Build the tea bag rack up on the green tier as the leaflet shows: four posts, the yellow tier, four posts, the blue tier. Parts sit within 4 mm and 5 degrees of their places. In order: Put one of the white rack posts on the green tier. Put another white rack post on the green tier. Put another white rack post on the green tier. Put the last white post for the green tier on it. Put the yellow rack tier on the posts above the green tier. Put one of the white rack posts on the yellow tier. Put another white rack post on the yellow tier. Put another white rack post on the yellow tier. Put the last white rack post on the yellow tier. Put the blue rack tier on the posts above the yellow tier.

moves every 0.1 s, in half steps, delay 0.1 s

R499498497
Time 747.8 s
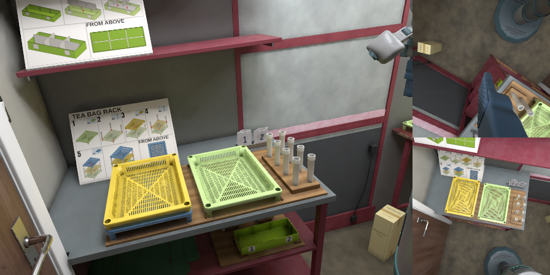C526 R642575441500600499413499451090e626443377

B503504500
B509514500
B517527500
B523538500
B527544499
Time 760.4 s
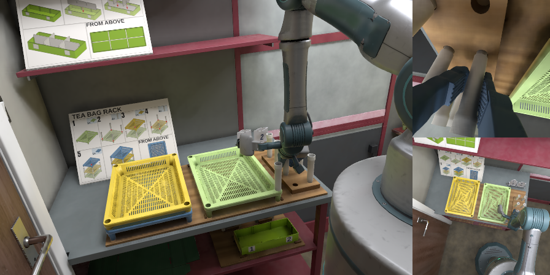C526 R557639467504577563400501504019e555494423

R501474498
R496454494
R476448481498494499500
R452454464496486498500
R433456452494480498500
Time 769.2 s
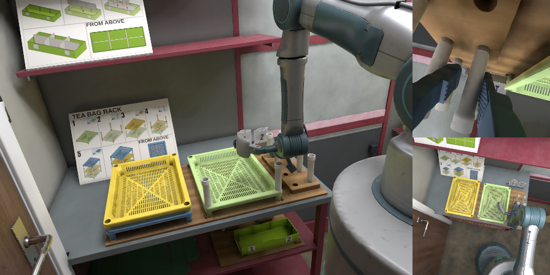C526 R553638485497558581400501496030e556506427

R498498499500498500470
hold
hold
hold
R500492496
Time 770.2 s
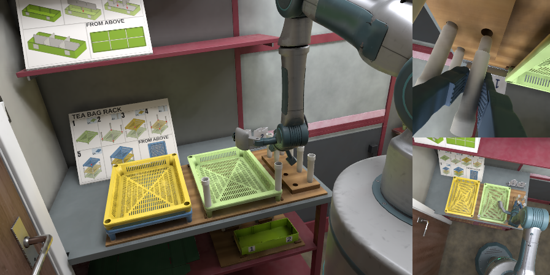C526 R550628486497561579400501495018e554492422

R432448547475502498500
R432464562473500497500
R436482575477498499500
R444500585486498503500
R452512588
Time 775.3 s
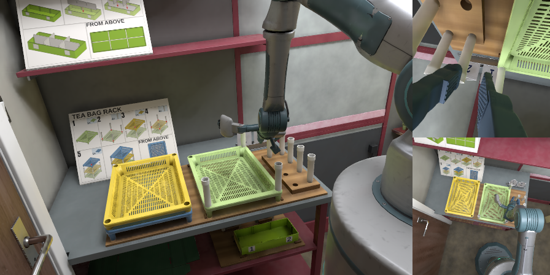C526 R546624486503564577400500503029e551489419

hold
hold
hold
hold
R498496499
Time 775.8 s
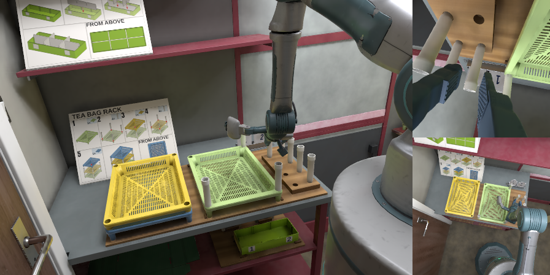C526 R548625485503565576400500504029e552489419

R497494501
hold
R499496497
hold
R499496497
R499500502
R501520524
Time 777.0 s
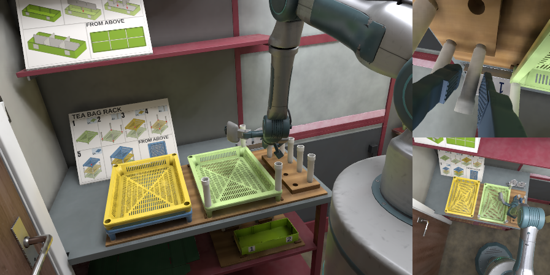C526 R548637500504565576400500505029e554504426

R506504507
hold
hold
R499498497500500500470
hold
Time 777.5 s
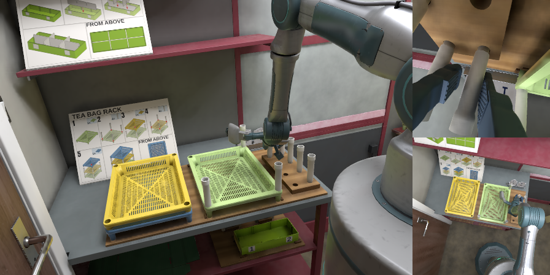C526 R549638502503565576400500504029e555505426

hold
hold
R500494496
R499476497
R496454498
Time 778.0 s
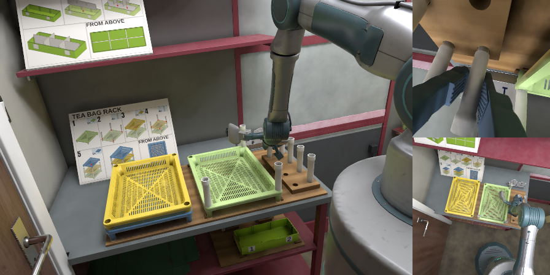C526 R549638502503565576400500504019e555503426

R477446497498500499500
R451450497496502500500
R426454499494502499500
R410458503492502499500
R404464507491504501500
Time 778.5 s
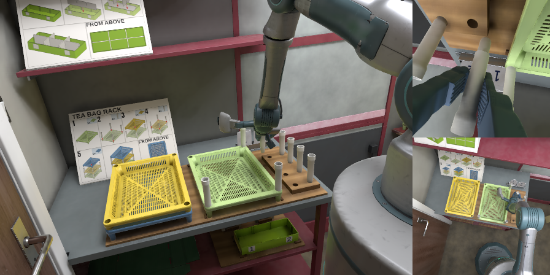C526 R537625502505568574400501505019e546493419

R400470510490504502500
R399480511490502502500
R399490513490502502500
R400500514490502502500
R400506514491502501500
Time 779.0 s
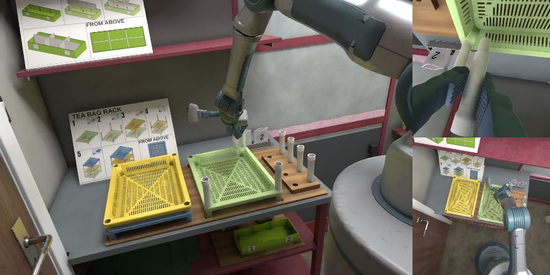C526 R510621506506574567400500509019e532496414

R400510510491502501500
R398512504490502502500
R399510498490502502500
R401506493490502502500
R410500486493500501500
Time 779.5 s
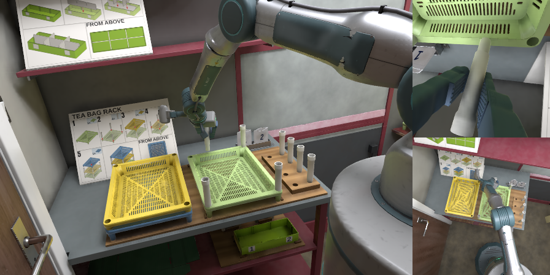C526 R481624509508580559401501512019e520512411

R424494485495500502500
R455494489
hold
hold
hold
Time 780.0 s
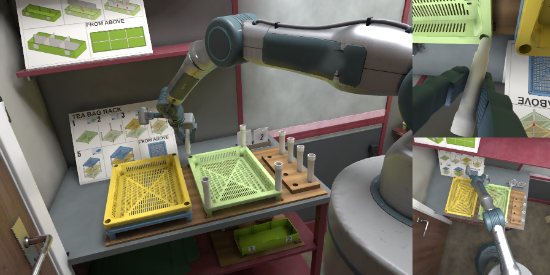C526 R467624507508582556401501512019e515519409

hold
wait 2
R505496498
hold
R505496498
hold
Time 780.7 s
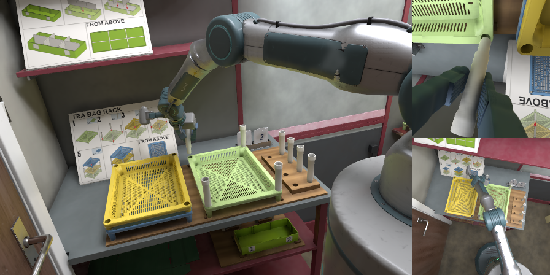C526 R468624507507582556401501512019e515518409

hold
R505516504
R504532510
R503530512
R503514508504500500500
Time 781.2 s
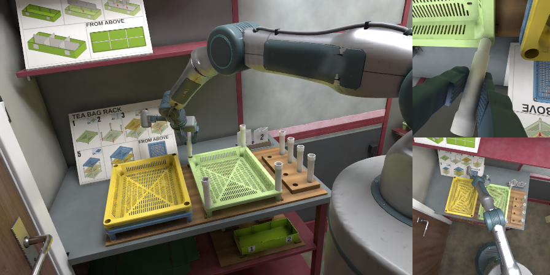C526 R468630509508583556401501513019e515525410

R504502495516500498500
R502494486528500497500
R502494481535500495500
R501498483533500494500
R499506487520500498500
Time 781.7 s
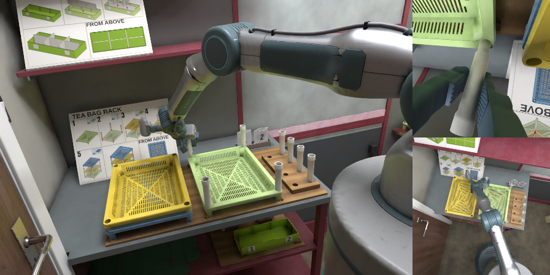C526 R468630506510567573401501512019e511524406

R502512494
R503516497
R503516499
hold
R503498497
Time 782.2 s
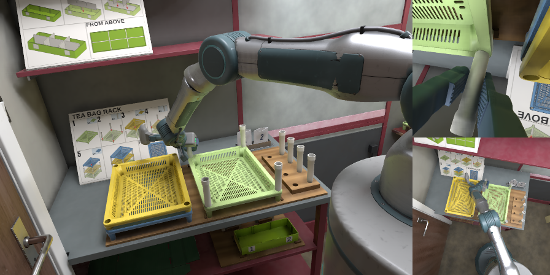C526 R468634506510565575401501513019e510528406

hold
hold
R503498497500500500515
hold
hold
hold
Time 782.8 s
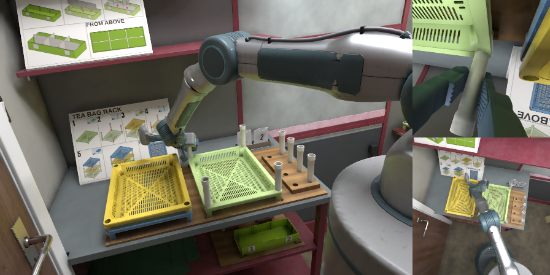C526 R468634506510565576401501513033e510528406

hold
R504496500
R500488489
R495472472
R490456448498504504500
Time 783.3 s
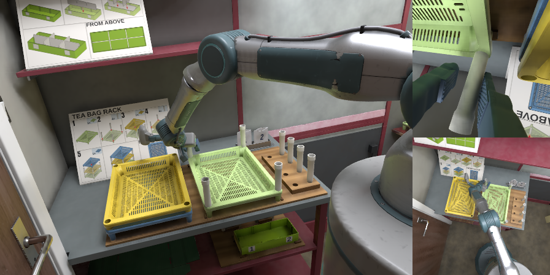C526 R467632503510565576401501512034e509524404

R488448425495512511500
R484456410492520518500
R481474407488524523500
R481494407487526525506
R484508410487526525500
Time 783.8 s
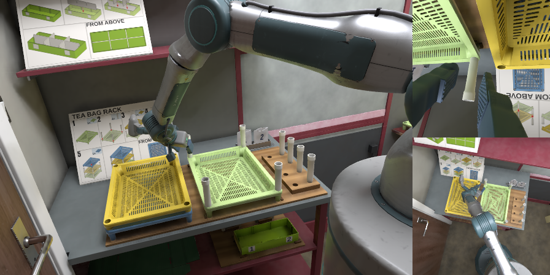C526 R462624481511572569406485530037e505506395

R489512413487526525500
R492506416487528525500
R494500417487528525500
R491498418487526525500
R487498418487526525500
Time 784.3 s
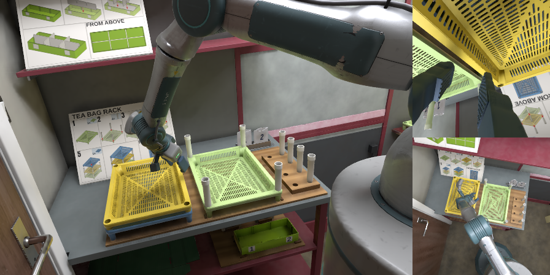C526 R458625458509581558422469554040e502498386

R486496420487526525500
R484498419487526525500
R482498420487526525500
R481498418487526525500
R479498417489526526500
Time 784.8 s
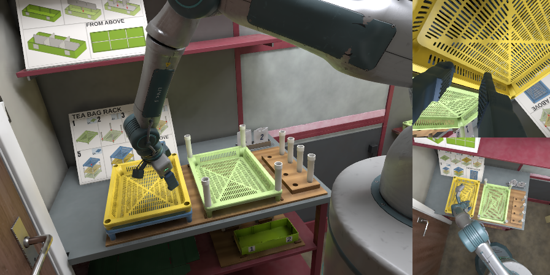C526 R453625436502588548447460575040e500490378

R478498414489526526500
R476498409487524525500
R474500408488522523500
R473500410489522521500
R481500431491516516500
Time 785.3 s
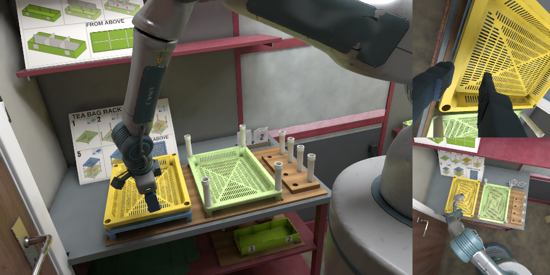C526 R445625412492591540476459588040e497485366

R494498467
hold
R504498502
R504498502500500500500
hold
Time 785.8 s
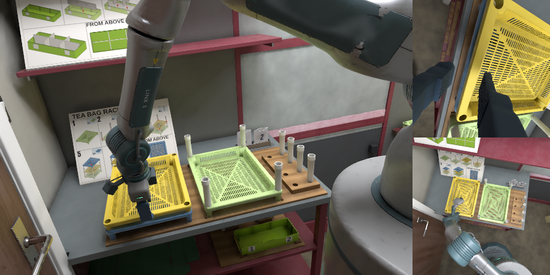C526 R444626408490592539480460589040e497485365

hold
R501520507
R497544518
R497558523
R497554523
R501538513
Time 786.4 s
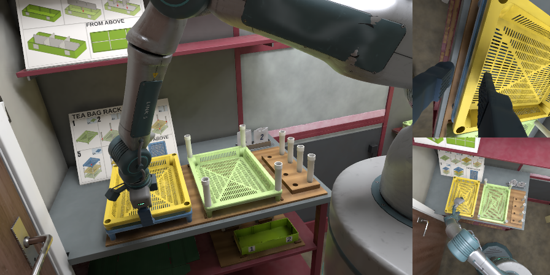C526 R443636412491592539480460589040e493495369

R503520503
hold
hold
hold
R503498499500500500460
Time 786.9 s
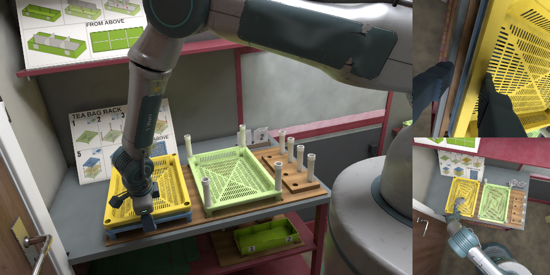C526 R442640413490592539480460589040e493498369

hold
hold
hold
hold
R503488499
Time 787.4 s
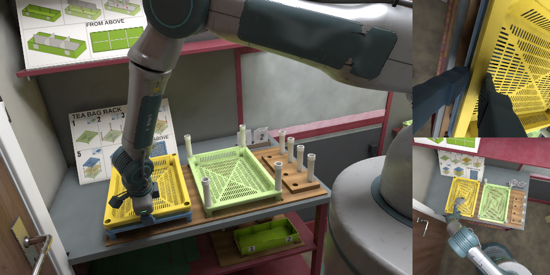C526 R442640413490592539480460589019e493498369

R503478499
R503472499
R503470499
R503466499504500502500
R505462498
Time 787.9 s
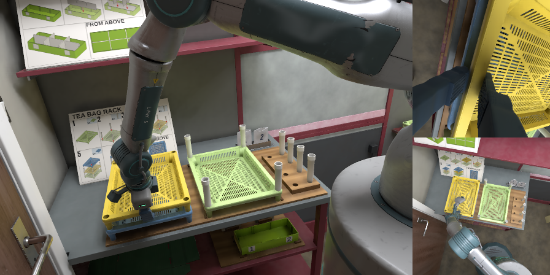C526 R443634413490592538480461590019e494493369

R511446494504500500500
R523430488504500500500
R538420482
R557420479
R574430484
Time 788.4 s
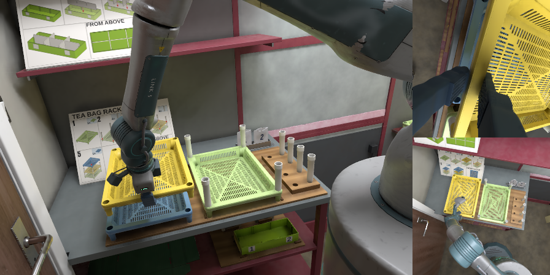C526 R450617409490591540480459589019e503476364

R586444491
R592458502
R597470511
R601480523
R600488532
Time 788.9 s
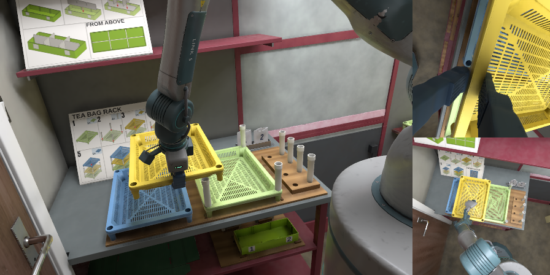C526 R475606410489591539479459589019e517461366

R597494537
R596498539
R595498543
R594500544
R590500545
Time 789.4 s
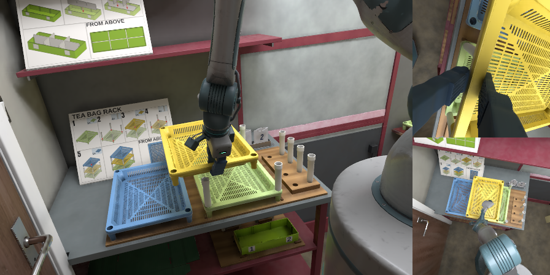C526 R500606422490592539479460589019e530457377

R583498540
R567494531
R549494519503502499500
R527494509
R508496501
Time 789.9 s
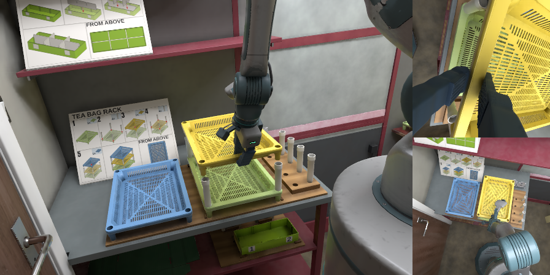C526 R516606429490592539480460590019e539455383

hold
hold
hold
R503496499504500502500
R503502499
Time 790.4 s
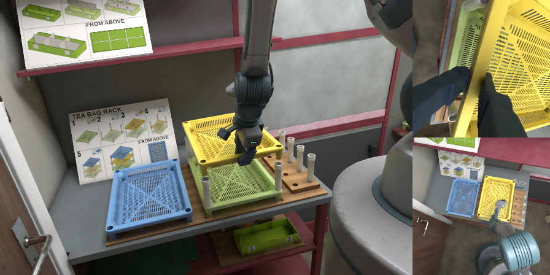C526 R516606429490591539480460589019e539455383

R501512498
R500518500
R500522500
R501518498
R501512498504500502500
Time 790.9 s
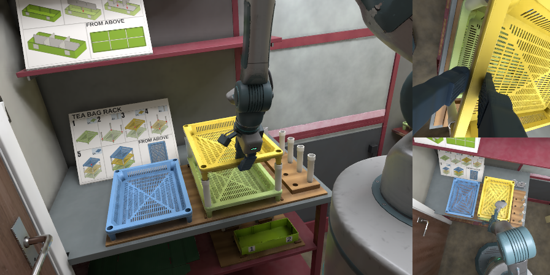C526 R515612429490591539480459589019e535460387

R503508499
R503506499504500502500
R503502499
hold
hold
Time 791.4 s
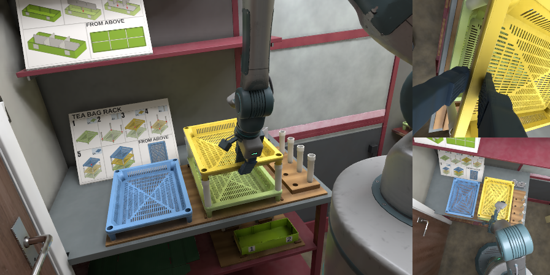C526 R516614429490591540480458589019e534461388

hold
R502498501500500500521
hold
hold
hold
hold
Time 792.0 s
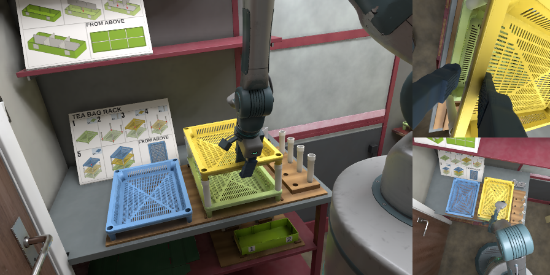C526 R516614429490591540480459589040e534461388

hold
R502486494
R503464488
R513450490503494499500
R530454502505486493500
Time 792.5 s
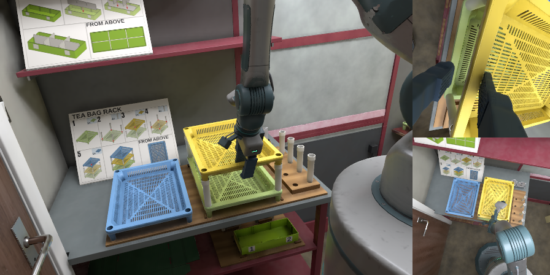C526 R516609428490591540480458589040e538456384

R543462516508480491500
R550470526512474488500
R553476529513470486490
R550480530513470486500
R548482529513470484500
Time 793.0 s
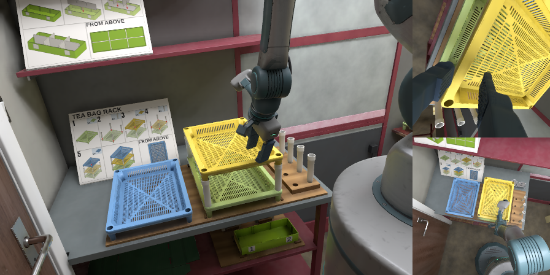C526 R528600433489588546455454577035e549451384

R547486529513470484500
R545488528513470486500
R545492528513472486500
R545496528513472486500
R544500525513470486500
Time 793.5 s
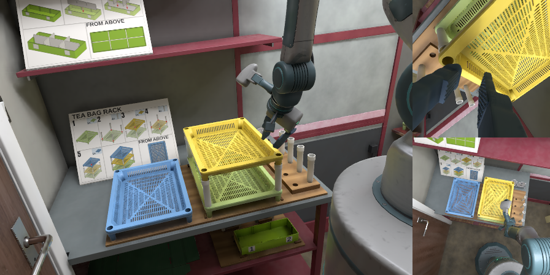C526 R540598442487584553430455554030e558451388

R543504523513470486500
R543508521513470484500
R542510520513470484500
R540514517513470486500
R541518511513470486500
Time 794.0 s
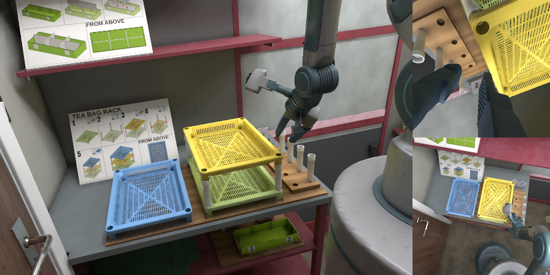C526 R551600448481580558411461525030e568455397

R541522506513472486500
R540524504513472486500
R538528499513470486500
R538530492513470486500
R538530488513470486500
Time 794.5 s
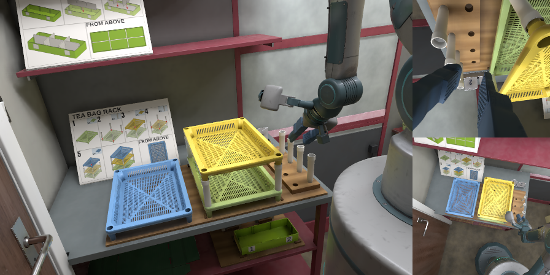C526 R562607450474575560404472494030e580465408

R536532483513470486500
R535532478513470484500
R535532474513470484500
R537534470511470485500
R538534466510472487500
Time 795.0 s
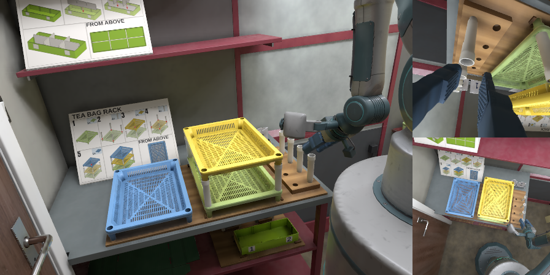C526 R572617445467572561408489463030e598477416

R538532462512472488500
R529524469509480489500
R513510484
hold
R497498497500500500500
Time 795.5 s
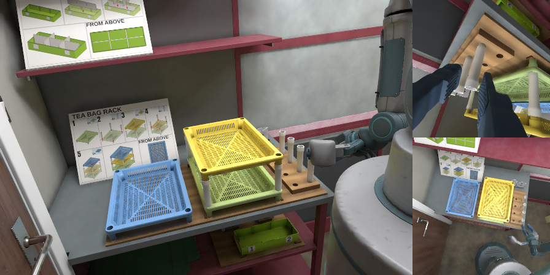C526 R579623438462571560415500447030e609484417

hold
hold
R487526521498500499500
R469552541
R462560549
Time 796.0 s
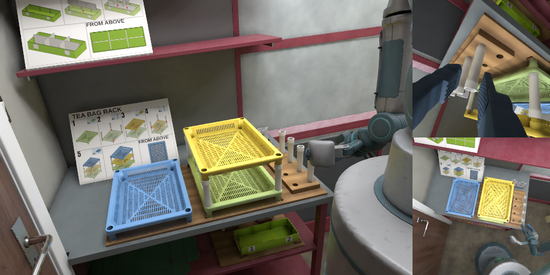C526 R577627442462571559416499446030e605490421

R470552544
R483536530
R493518517
R498506506
hold
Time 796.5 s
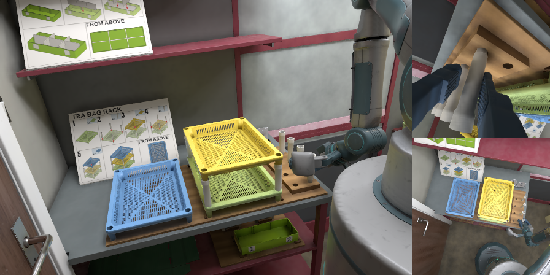C526 R572638451462571559416499446030e599499426

hold
R499496497500500500470
hold
hold
R501498498
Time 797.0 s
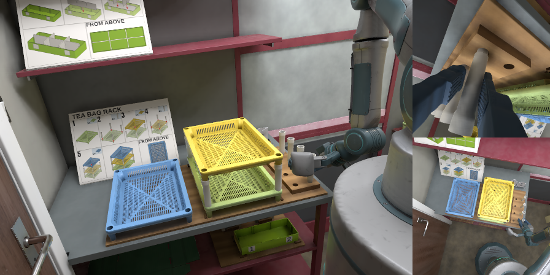C526 R572638451462571559416499446019e599498426

R501494498
R499472497
R497446497
R488424493499496497500
R477408488497492497500
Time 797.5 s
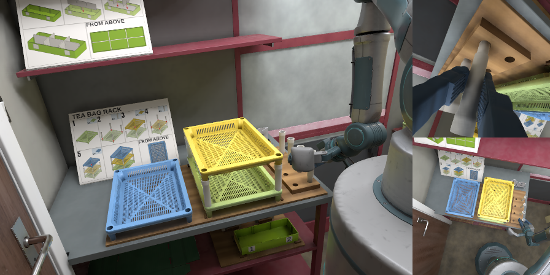C526 R571631451462572559416499446019e597487422

R462402482495492496500
R452402475495492496500
R442406473495490496500
R436412473495488496500
R428420469493488495500
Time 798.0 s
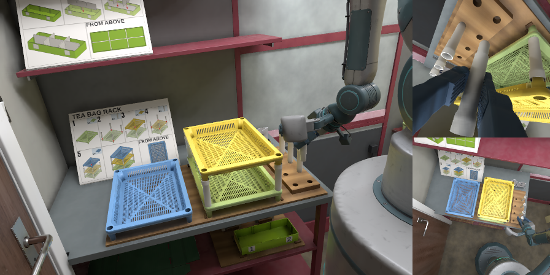C526 R559605446461576553420501440019e583459402

R420428468493488495500
R412440467495488496500
R406452464495488496500
R401464462493488495500
R396476462493488495500
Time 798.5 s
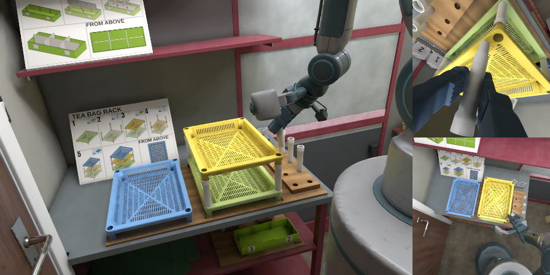C526 R536589438461581544427502432019e567445382

R394490463493488495500
R393500465494488498500
R395508466494488498500
R397514467494490498500
R394516468494490498500
